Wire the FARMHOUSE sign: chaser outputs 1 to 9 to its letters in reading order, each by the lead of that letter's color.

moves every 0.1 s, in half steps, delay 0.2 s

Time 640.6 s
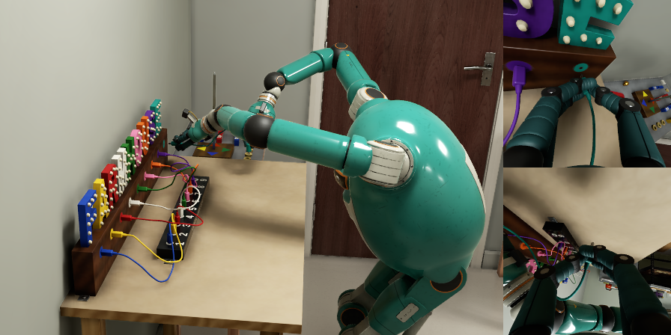C523 R499693767467569436594527480000t500493644i512497642m488513647e577640850 L442698781433555550535464587000t500509645i512505641m488489647e507653683

R500500500
L500500500
hold
L498500498
hold
hold
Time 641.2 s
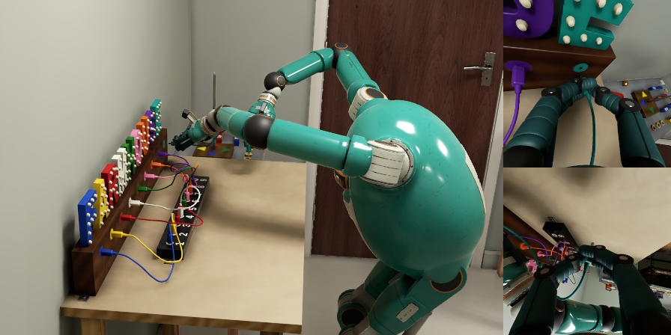C523 R499693767467569436594527480000t500493644i512497642m488513646e577640850 L441698781433555550535464586000t500509645i512505641m488489647e506653683

hold
L492500501499504506500
L484502501501506510500
L484506501
L488506503
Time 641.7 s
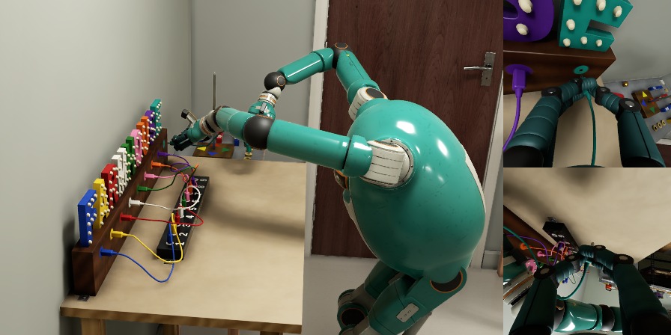C523 R499693767467569436594527480000t500493644i512497642m488513646e577640850 L440698781433553551538465586000t500509645i512505641m488489647e506653682

L494506505
L496506504
L494504501
Rm500467480 L490502501
L486498501
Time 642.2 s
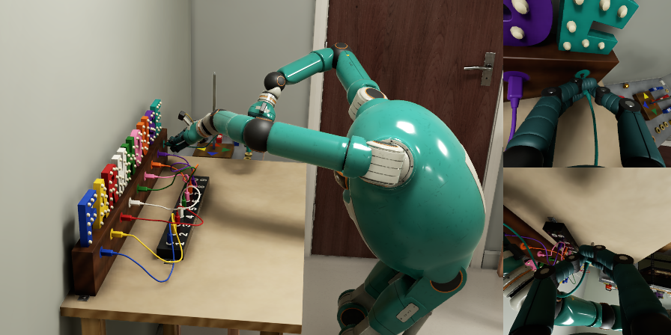C523 R499693767467569436594527480000t500493644i512497642m488513646e577640850 L438700782432552552539465585000t500509645i512505641m488489647e506656684

L482498498
hold
hold
hold
L480502494
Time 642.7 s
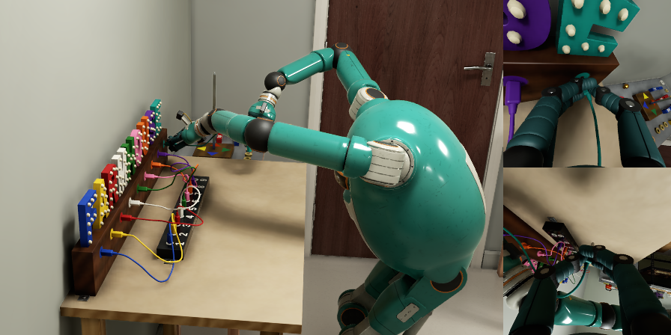C523 R499693767466569436594527480000t500492644i512497642m488513646e577640850 L436699782433552553539465585000t500509645i512505641m488490647e507656685

L474502494
L472504494t500476487i500509494m500535476
L476506494
L477502492
L479500490
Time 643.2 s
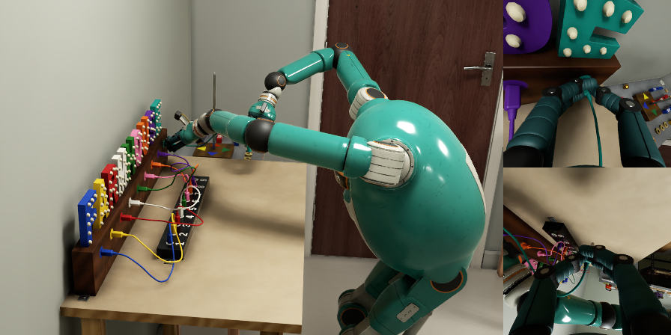C523 R499693767466569436594527480000t500492644i512497642m488513646e577640850 L435700782433552553540464585000t500510646i512505641m488490646e507657685

L481500490t500469480m500526487
L485500493
L494500495
L504498496t500471481m500528485
L504498496
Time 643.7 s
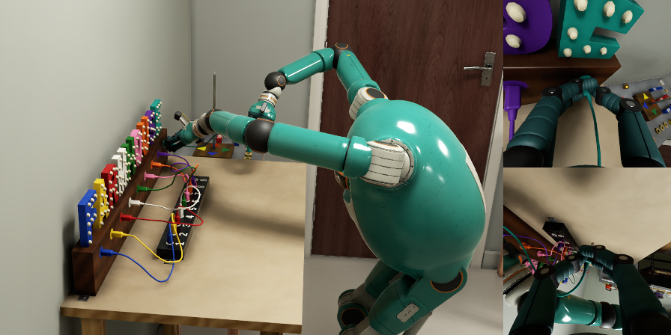C523 R499693767466569436594527480000t500492644i512497642m488513646e577640850 L435700782433552553540465585000t500509645i512506640m488489647e507657685

hold
Lt500472483m500530484
hold
Lt500478488i500507496m500524489
L502500498t500492497i500502499m500509497
L500500500t500501500i500499500m500499500
Lt500502500i500498500m500498500
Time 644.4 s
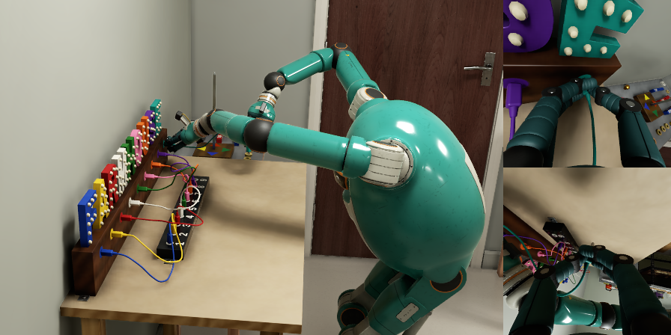C523 R499693767467569436594527480000t500492644i512497642m488513646e577640850 L435700782432552552539465585000t500509645i512505641m488489647e507656685

Lt500503499i500497500m500497499
L498500498t500504499i500496500m500497499
L498500496t500508500i500483504m500493499
Lt500507501i500481505m500495499
L500500498i500484505m500497500
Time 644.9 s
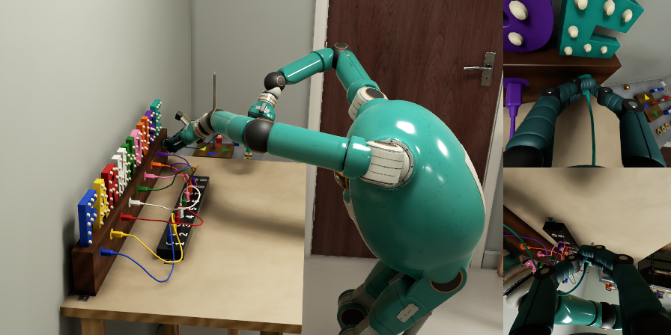C523 R499693767467569436594527480000t500492644i512497642m488513646e577640850 L435700782432552552539465585002t500512644i512503640m488485647e507657685

Li500490503
Lt500501500m500501500
L500498500t500501500i500496501m500501500
R494494497500504500500 L500494498i500495501
R486486495502506500500 L502486496
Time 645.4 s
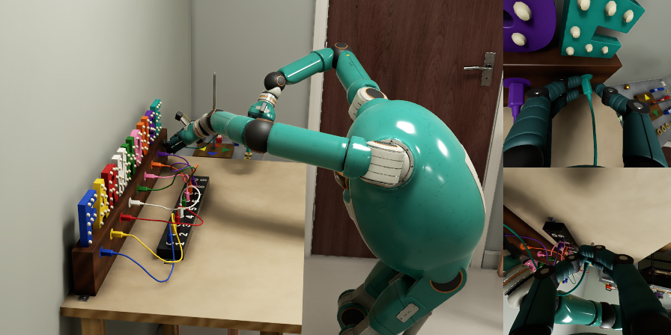C523 R499693767467569436594527480000t500492644i512497642m488513646e577640850 L435700781432552552539465585020t500519645i512484646m488480647e507656684

R473474488502510500500 L507472493i500496501
R457470482502514500500 L513458489i500497501
R444482477502516502500e450472476 L519442486i500499500e498450474
R434502472504516502500e438474471 L522432480i500501500
R431528468504516502500e427482464 L523430472
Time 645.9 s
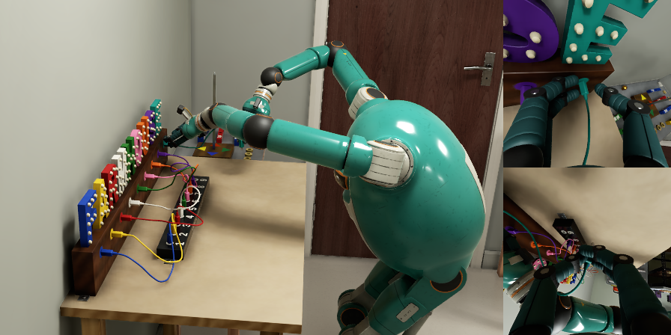C523 R492688764461570440592528472000t500492644i512497642m488513646e572638849 L437693779432552552539465585023t500520645i512479647m488481647e506653682

R427552464502516502500e417490457 L523432464
R423558457502516502500e412490446 L524440450
R424554451502516502500e411492438 L524444436
R432542450502518502500e421494437 L525452422
R444526455502516504500e439494444 L525454418
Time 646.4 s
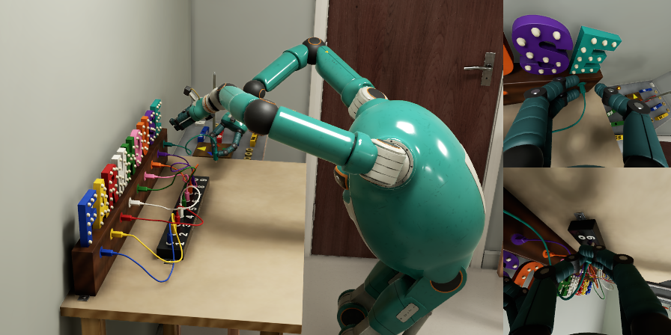C523 R472698754452570448587530460000t500492644i512497642m488513646e552633838 L444675769432552552539465585022t500520645i512481647m488481647e507639670

R461512468502514502500 L522466430
R475504482500510502500 L517476447
L508490473
R496500500
Rt500522488m500467479
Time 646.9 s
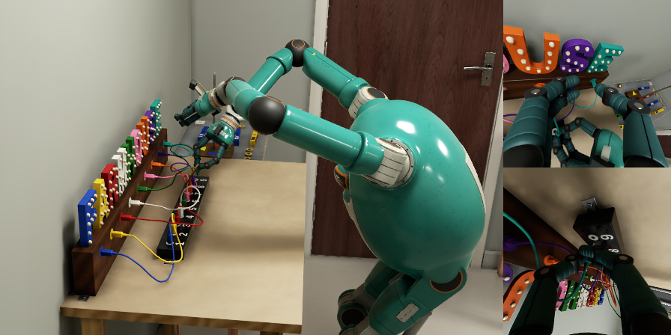C523 R461703745445570454581532451000t500492644i512497642m488513646e537633825 L449666751432552552539465585022t500520645i512481647m488481647e509631650

hold
hold
R502506504
R501512506
R500514502498500498500
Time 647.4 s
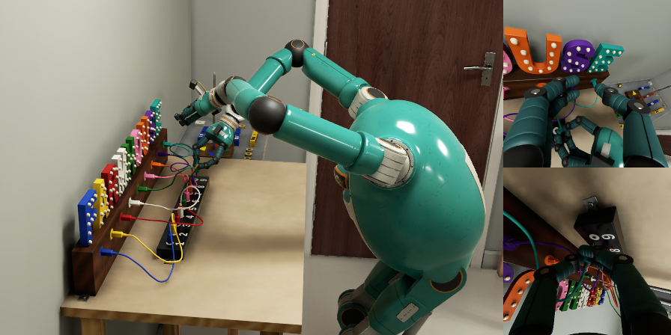C523 R460703745445570454581532451000t500492645i512496642m488512646e537633825 L449665751432552552539465585022t500520645i512481647m488481647e509630649

R496510496
R495506494500500500500
R495504494
R498508498
R500512500
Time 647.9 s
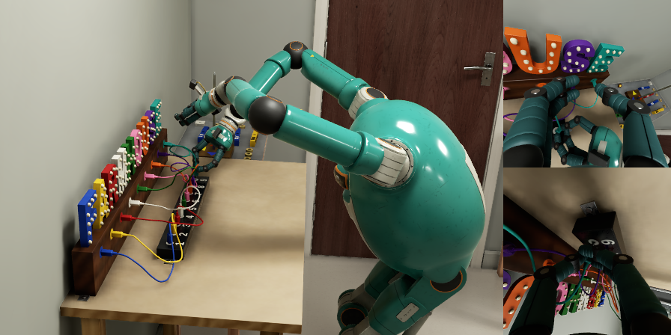C523 R460706745445570454581531450000t500492645i512496642m488512646e536635825 L449665751432552552539465585022t500520645i512481647m488481647e509630649

R502514500
R502514500
R502512502
hold
hold
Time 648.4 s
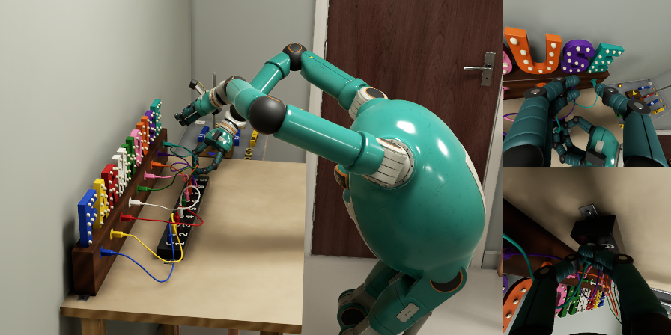C523 R460708745445569453581531450000t500492645i512496642m488512645e535636825 L450665751432552552539465585022t500520645i512481647m488481647e509630649

hold
R500516498
R500524498
R498524496t500524487m500469481
R498526498
R500522500 L498502500
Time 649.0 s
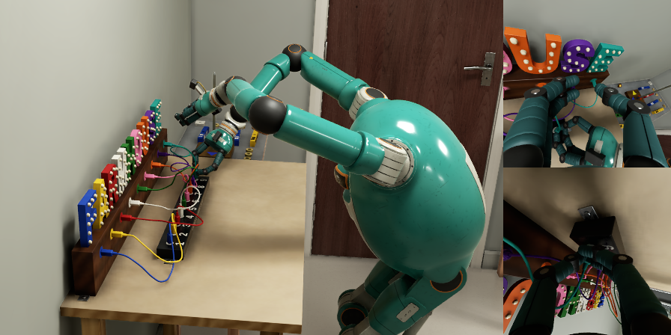C523 R459709745444569453581532450000t500491645i512496641m488511645e535637825 L450665751432552552539465585022t500520645i512481647m488481647e509630649

R504520502
R504518502
R502514502
R502504502
R502494504
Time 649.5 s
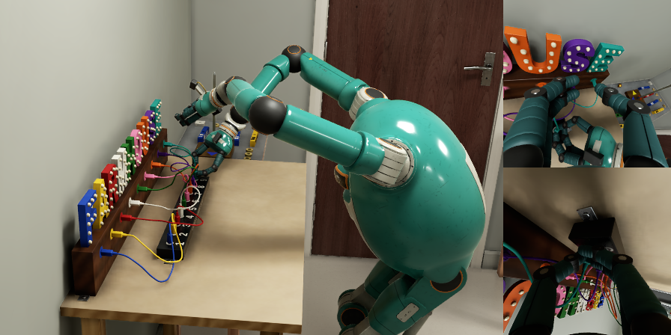C523 R459709744444568453581532450000t500491645i512495641m488511645e535638825 L450665751432552552539465585022t500520645i512481647m488481647e509630649

R502492504
hold
hold
hold
R502506502
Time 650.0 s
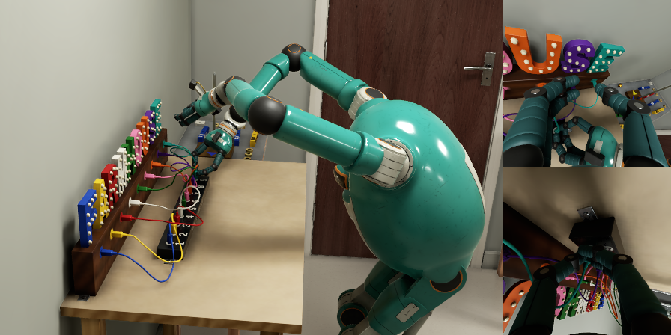C523 R459709745445570454581531451000t500491645i512495641m488511645e535637824 L449665751432552552539465585022t500520645i512481647m488481647e509630649

R502516500
R500518500
R498520498
R502520500t500525486m500470482
R504520504
R504518504
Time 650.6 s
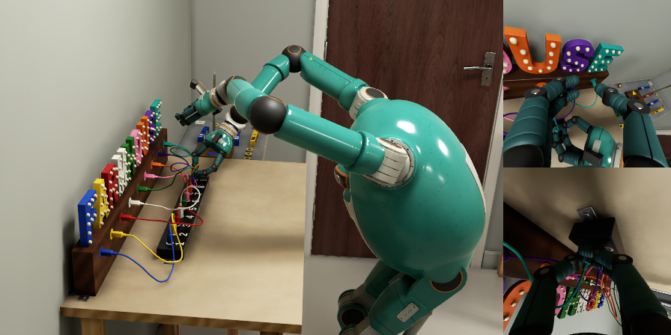C523 R459709744444569453581532450000t500491645i512495641m488511645e534638825 L450665751432552552539465585022t500520645i512481647m488481647e509630649

R502516502
hold
hold
R500506502e499492494
R500498502e501484492
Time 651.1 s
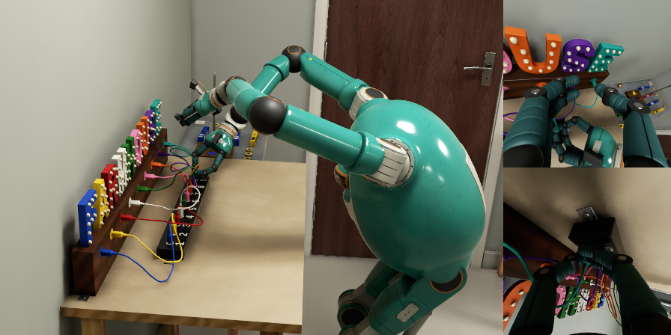C523 R459709744444569453581532450000t500491645i512495641m488511645e534638825 L450665751432552552539465585022t500520645i512481647m488481647e509630649

R500498500
hold
hold
hold
hold
hold
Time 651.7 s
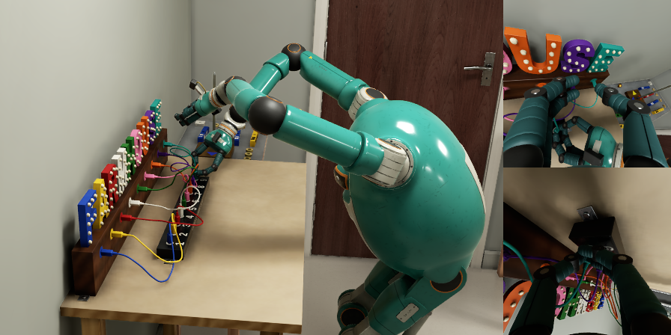C523 R459709744445570454581531451000t500491645i512495641m488511645e534636824 L450665751432552552539465585022t500520645i512481647m488481647e509630649

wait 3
R502500500t500514494i500495497m500484493
Rt500501500i500499500m500499500
Rt500499500i500501500m500501500
Rt500497500i500503500m500502500
R502502500t500497499i500504499m500503499
R504502498t500492500i500514502m500508500
Rt500492500i500517503m500509500
Ri500515504m500505501
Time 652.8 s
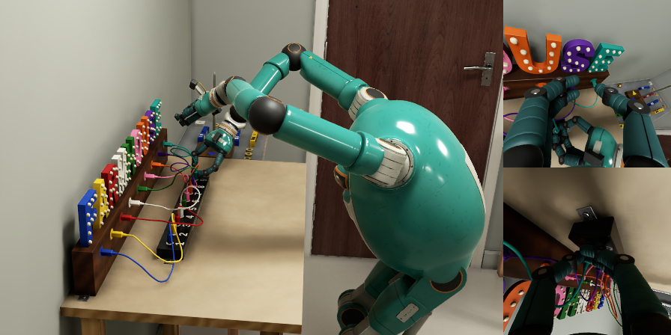C523 R460709745445570454581531451002t500488646i512498642m488515646e535636824 L450665751432552552539465585022t500520645i512481647m488481647e509630649

Ri500510503m500499501
Ri500508503
R502500502i500509503
R506494505i500510503 L508500495
R513484509i500510503 L521500490
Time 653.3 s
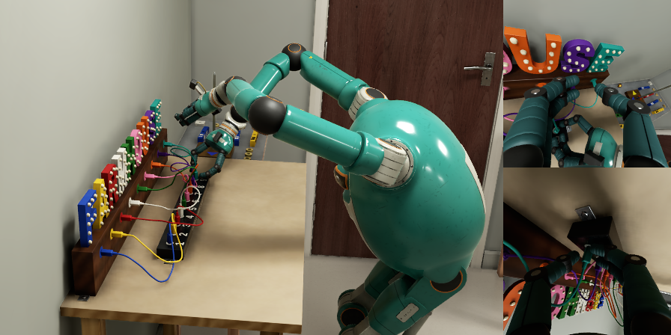C523 R460709744445569454581531451019t500480646i512512644m488520647e535636824 L450665751432552552539465585022t500520645i512481647m488481647e509630649

R523464518i500509502 L540498481
R534446527i500501500 L557498473
R545438536i500497499 L571498464
R555442541i500496499 L582500461e520482454
R564456544 L586502459e522482456
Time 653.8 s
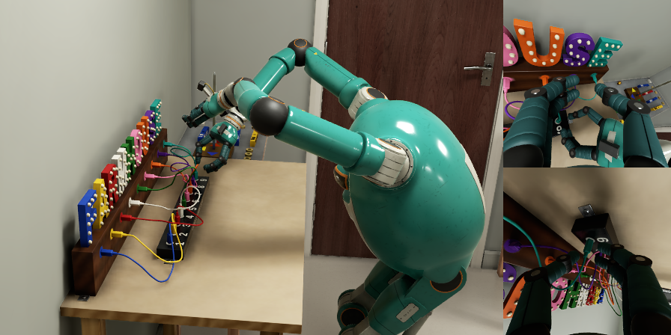C523 R465702748445569454581531450024t500480646i512523648m488519647e541632829 L457665747432552552539465585022t500520645i512481647m488481647e511629643

R570470546 L584500461e522484458
R570480544 L575500464e521484466
R563486540 L565500469
R546492528 L546500478
R527496516 L527502486500500498500
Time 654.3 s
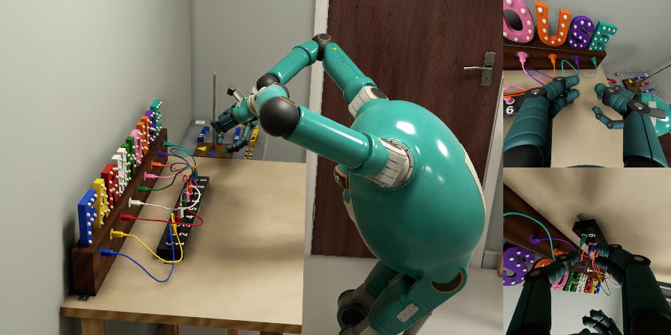C523 R482691760445569454581532450022t500480646i512520647m488519647e562631842 L479665736432552552539465585022t500520645i512481647m488481647e516625632

R511498507
L502500498
L500500500500500500500
hold
hold
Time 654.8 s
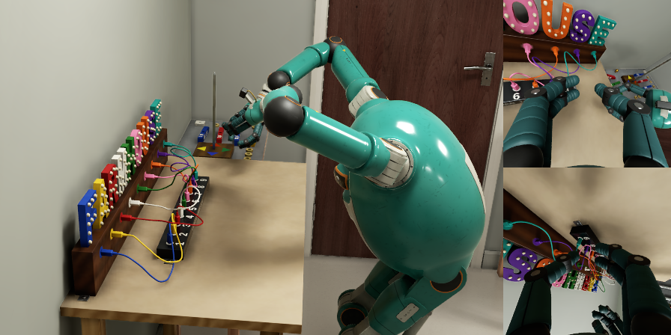C523 R489689765445570454581531450022t500480646i512520647m488519647e570634847 L486665733432552552539465585022t500520645i512481647m488481647e518624629

hold
hold
hold
hold
hold
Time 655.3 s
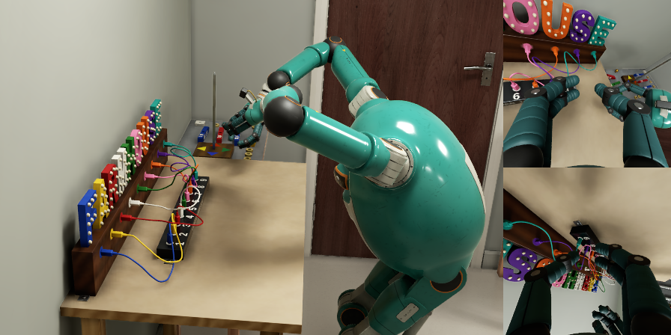C523 R489689765445570454581531450022t500480646i512520647m488519647e570634846 L486665733432552552539465585022t500520645i512481647m488481647e518624629

hold
hold
hold
hold
hold
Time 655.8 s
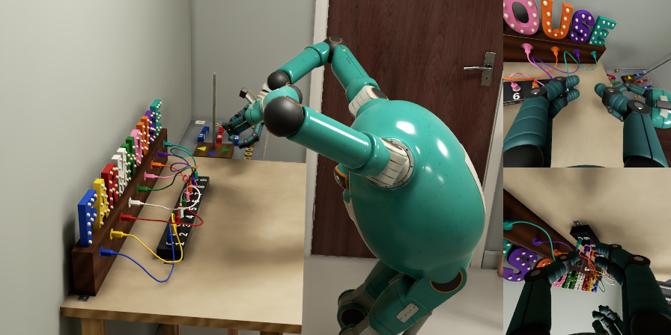C523 R489689765445570454581531450022t500480646i512520647m488519647e570634846 L486665733432552552539465585022t500520645i512481647m488481647e518624629

done
